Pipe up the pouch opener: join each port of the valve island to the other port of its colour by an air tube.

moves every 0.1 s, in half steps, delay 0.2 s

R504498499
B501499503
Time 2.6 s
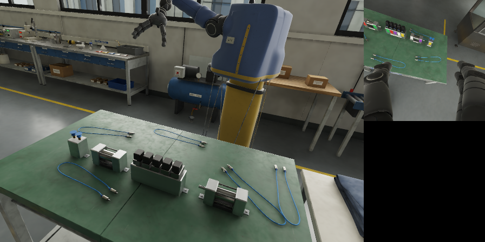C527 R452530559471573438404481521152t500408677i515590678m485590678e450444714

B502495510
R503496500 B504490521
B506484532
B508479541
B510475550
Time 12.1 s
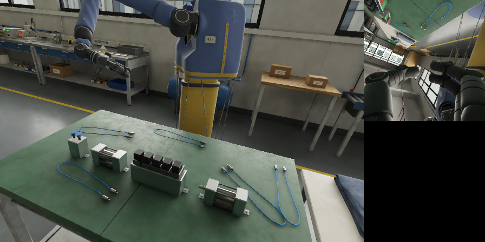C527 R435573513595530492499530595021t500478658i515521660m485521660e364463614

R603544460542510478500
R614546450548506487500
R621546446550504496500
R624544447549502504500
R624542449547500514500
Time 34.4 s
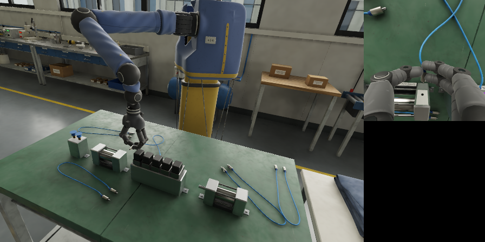C527 R450645451498600496594500465000t500486659i515503661m485512661e380511521

R489504470506504498500
R492502473
R493498480501502499500
R494496484
R495496486
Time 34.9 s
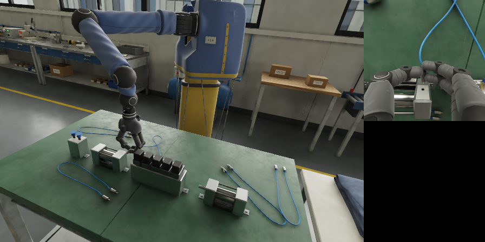C527 R447646443500600500593500463000t500486659i515503661m485512661e383512517

R495496486
R497496487
R497498487
R493498483t500520486i500484488m500481489
R491498478t500522484i500482487m500479488
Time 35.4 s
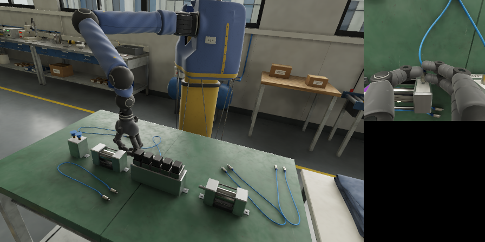C527 R446645440500600500593500462000t500486659i515503661m485512661e384512515

R492498475499500501500t500524482i500480485m500477486
hold
hold
R498498489
R499498493
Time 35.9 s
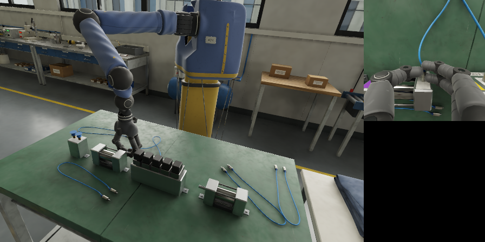C527 R445646438500600500593500463000t500486659i515503661m485512661e385512514

R499498496
Re505494493
hold
hold
R500496497i500481486m500478487
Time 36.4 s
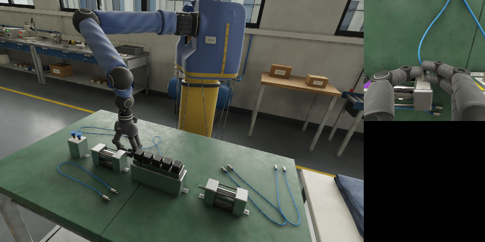C527 R445646438500600499593500463000t500486659i515503661m485512661e385511514

R501496501t500517488i500489491m500485491
R501496501t500503495i500505496m500498496
R501494501t500493499i500516499m500508499
Rt500491500i500518499m500510500
Rt500490502i500516501m500510501
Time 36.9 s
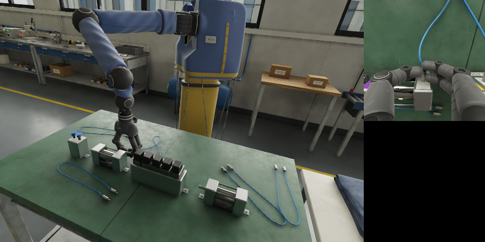C527 R445646438500600499593500463004t500485657i515509659m485513659e384511515

R504490504t500495501i500507501m500505501
R505480509t500499500m500501500
R509466519i500499500
R513454536500496500500t500501500
R517456562497474503500t500501500i500499500
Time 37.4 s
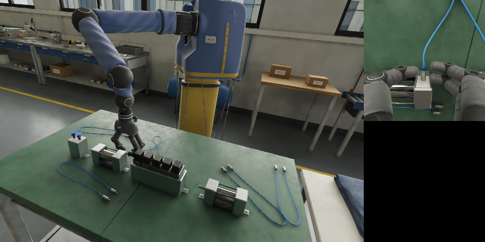C527 R446643439500600500593500463023t500476659i515522660m485522660e383510516

R515466583491450505500
R503480585490430509500
R491490577489420512500
R483496568494414511500e465498566
R478500562499412511500e471498561
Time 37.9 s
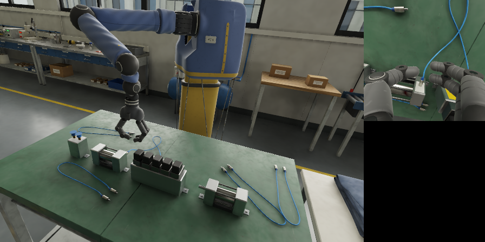C527 R447635456497600492600504502022t500477659i515521660m485522660e374509531

R478502560505412509500e477502555
R476504561509412508500e480500550
R475504559517414504500e483502541
R475506559523416499500e488502529
R475512559526422493500
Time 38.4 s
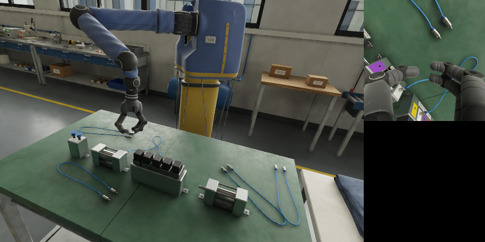C527 R440636474497600493561508579022t500477659i515521660m485522660e367508545

R475516557526432490500
R478518554520452493500
R483514544510470496500
R491506526
hold
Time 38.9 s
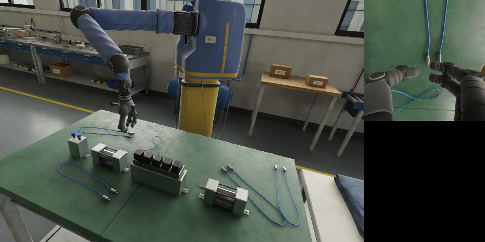C527 R434640487501599511514489598022t500477659i515521660m485522660e365509550

R501496501500500500500
hold
R501498501
hold
hold
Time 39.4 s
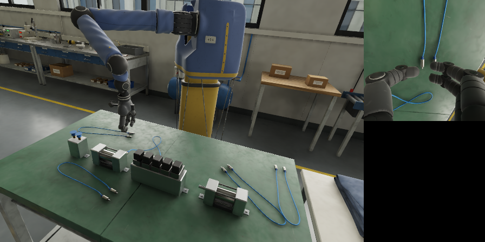C527 R433641489502599512511488599022t500477659i515521660m485522660e365509551

hold
R501496504
hold
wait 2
R497512503
R496530504501498501500
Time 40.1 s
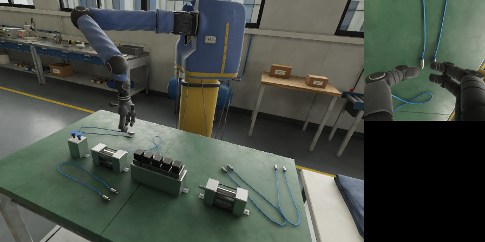C527 R432641489502599512511488599022t500477659i515521660m485522660e365509551

R493550507501496501500
R493558504500496500500
R494552505
R498536504
R503520503
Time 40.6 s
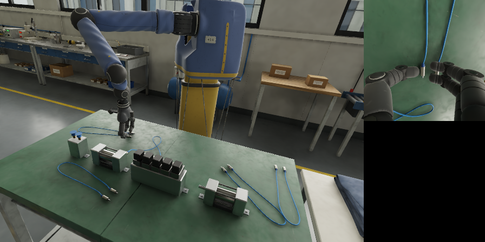C527 R430655490501599513509487599021t500477659i515521660m485522660e367512547

R501510501
hold
R503502503
hold
Rt500499501m500501502
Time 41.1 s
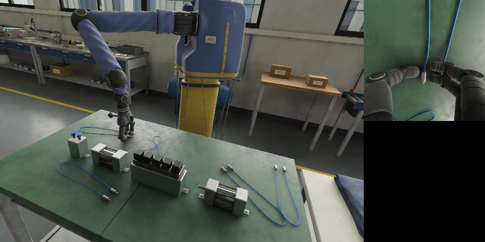C527 R430657490501599513509487599020t500478658i515521660m485520659e367513545

hold
Rt500503501i500495500m500497501
Rt500504501m500496501
Ri500495500m500496501
Rt500503500i500495500m500496500
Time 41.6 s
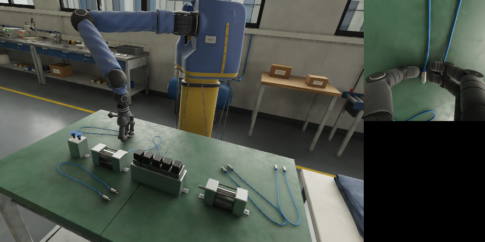C527 R430657490501599513509487599016t500480658i515518660m485518660e367513545

Rt500503500i500495500m500495500
Ri500495500m500495500
Rt500503501i500495500
Rt500498500i500495500m500501500
Ri500495499
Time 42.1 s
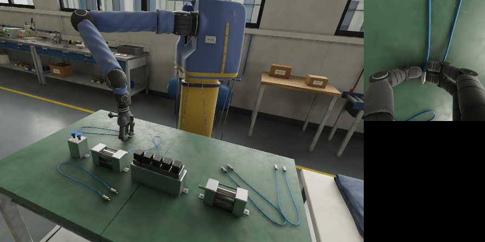C527 R431657490501599513509487599006t500483659i515512661m485513660e367513545

Ri500494499
Ri500494500
Ri500495500m500501501
Rt500504499i500498498m500499500
Ri500498498m500498500
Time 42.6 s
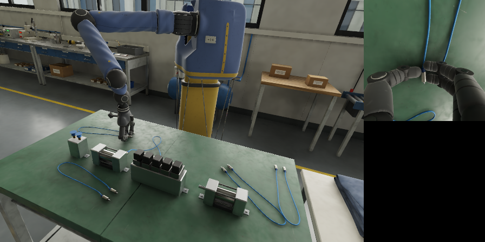C527 R431657490501599513509487599006t500482658i515506661m485514659e367513545

hold
R500496503
R501490504
R501476504
R499460501499504501500t500503499m500497499
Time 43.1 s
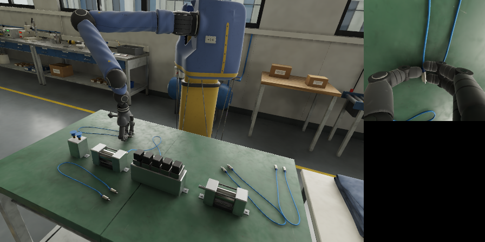C527 R430656490501599513509487599005t500483658i515506660m485515660e367513546

R492442499493520504500t500504499i500497498
R479430497487540506500m500496498
R462432496481562509500t500505498i500496498
R451444493481578509500m500495498
R444460491484586506500t500505497i500495497
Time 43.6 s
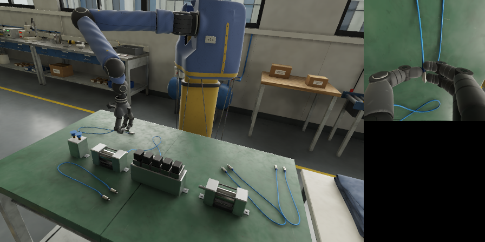C527 R425642489499600503536497593004t500484658i515506660m485515660e362510560

R440476486487588503500t500506497m500494497
R439490485492590499500i500494497
R437500486495590497500t500507497m500493497
R437506483497590497500i500493496
R439512479499588496500t500508496m500492496
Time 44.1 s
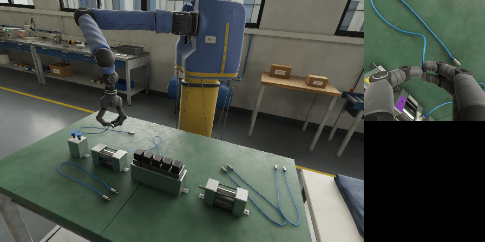C527 R408638484496600495595505530003t500485658i515506660m485514660e359509573

R447520467500582494500t500509496i500492496
R455524455499572496500t500509495m500491495
R470522451497552497500t500510495i500492495
R483516459497530497500i500491494m500490495
R493506480497512500500t500511494
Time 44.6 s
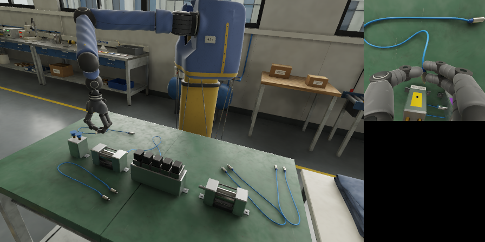C527 R396643474498600497595501470003t500485658i515506661m485514661e360510567

Ri500490494
R501496504m500489495
Rt500512493m500489494
Ri500489493m500488494
R502498496500500500500t500513492i500488493
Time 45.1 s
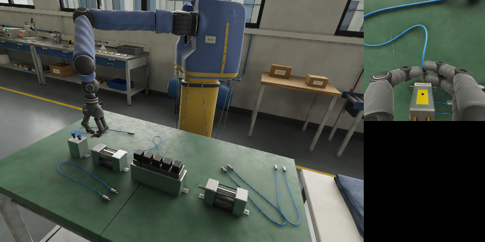C527 R395645471498600496594500465002t500485658i515506661m485514661e361510566

R497498487501504499500
R493500477501508499500t500514492m500487493
R490502471503512500500i500488492
R492502473503510500500t500515491i500487492
R493498477m500486493
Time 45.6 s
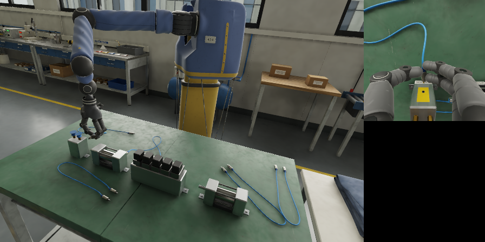C527 R393645467499600498592500460002t500485659i515505661m485513661e362511561

R494496484
R497496487t500516490i500486491m500486492
R495496488
R495496486t500517489i500485490m500485491
R495496486
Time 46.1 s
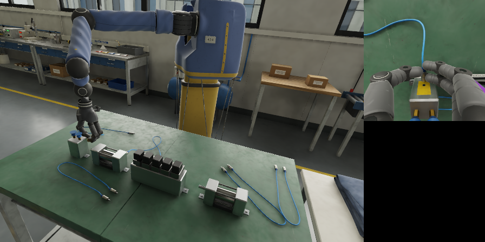C527 R391646461499600498591500458001t500485659i515505661m485513661e363511556

R494496484t500518488m500484491
R494496481t500519488i500484490
R493496477
R493498480t500519487i500484489m500483490
Rt500520487i500483489m500482490
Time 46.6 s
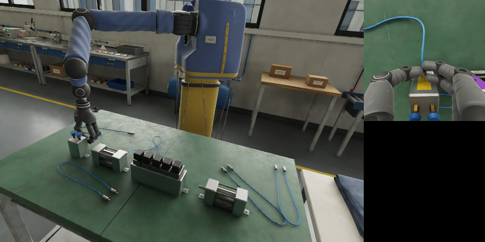C527 R390646459499600499591500459001t500486659i515505661m485513661e364512553

R498496489i500483488m500482489
R500496494t500521486i500482488
R500496497
Rm500481488
Rt500522485i500481487m500480488
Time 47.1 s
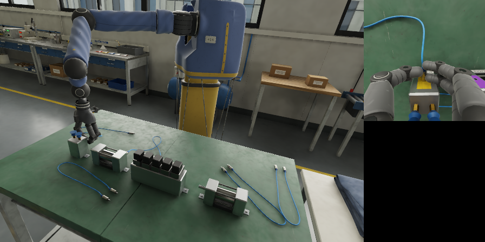C527 R390646459499600498591500459001t500486659i515505661m485513661e364512554

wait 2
R503496497t500519487i500485489m500483490
R503496500t500508494i500498495m500493495
R503496503t500496499i500512499m500505499
Rt500492500i500516499m500508499
Rt500491501i500516500m500509500
Rt500493501i500510500m500508500
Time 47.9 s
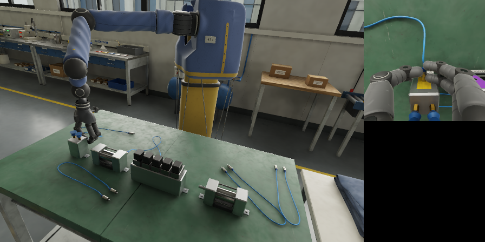C527 R390646459499600498591500458006t500484658i515510660m485515660e364511554

R503490503t500498500i500503500m500506500
R504484504
R508472515
R512458532m500499500
R526454554497484503500m500497500
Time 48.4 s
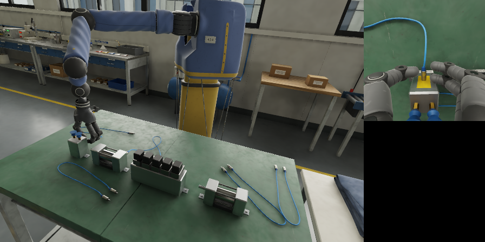C527 R391644459499600498591500458023t500477658i515522660m485524660e363511556

R545460572492458509500
R558474574492436515500
R563486565493422519500
R563496553496416517500
R562500546502414511500
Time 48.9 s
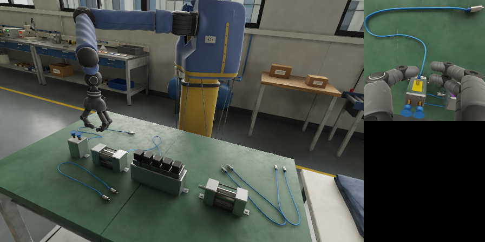C527 R400635474493599491599507492022t500477658i515521660m485522660e359509571

R560500543509412508500
R560500543514410507500
R560504543518412500500
R561508542524416494500
R561510539529420490500
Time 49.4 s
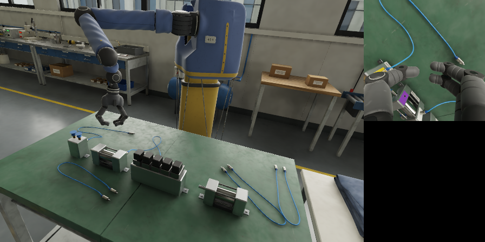C527 R416636487492599490573513567022t500477658i515521660m485522660e359509572

R561514539531426486500
R557516537523444487500
R549516534515464492500
R533510525507482496500e504500478
R515502514e501496489
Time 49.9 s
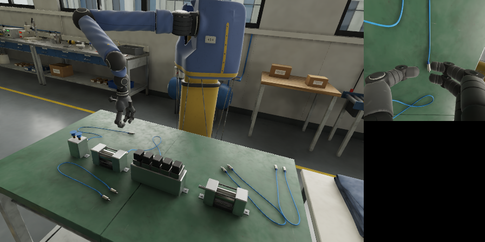C527 R431640497501599510519490598022t500477658i515521660m485522660e362512560

hold
R503498503500500500500
hold
R499508501500498500500
R496522501
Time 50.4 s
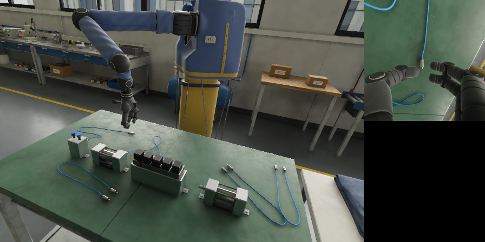C527 R433641500501599512514488598022t500477658i515521660m485522660e363511558

R494540502499496499500
R493556504499492499500
R493556504
R497542503
R500526503
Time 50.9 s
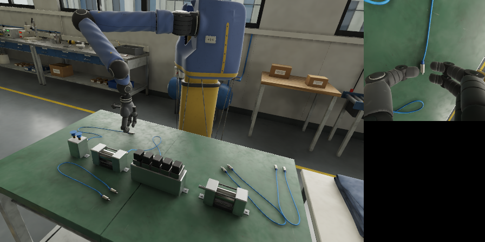C527 R432653500502599513509487599022t500477658i515521660m485522660e364514555

R501514504499498501500
R501504501
R501502501500500500500t500500501
hold
Rt500499502
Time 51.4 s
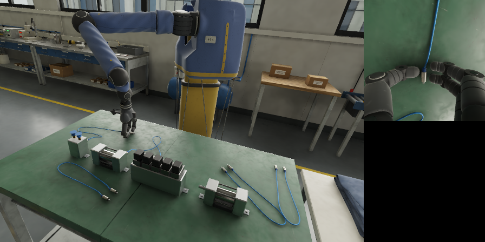C527 R431657500501599512509488599021t500478657i515521660m485522660e364515554

R501500504
Rt500503501i500496500m500495500
Rt500503501
Ri500496500
Rt500503501i500496500m500495500
Ri500496500m500495500
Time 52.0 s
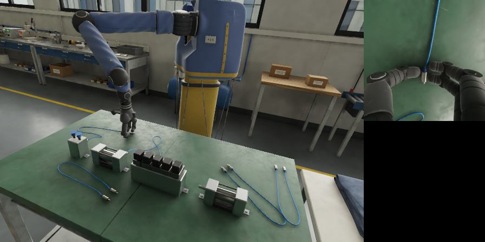C527 R431657500501599512509488599014t500481657i515518660m485517660e364515554

Rt500503501i500496500
Rt500503501i500496500m500495500
Ri500496500m500501500
Rt500498500i500496500m500501500
Rt500498500i500495500
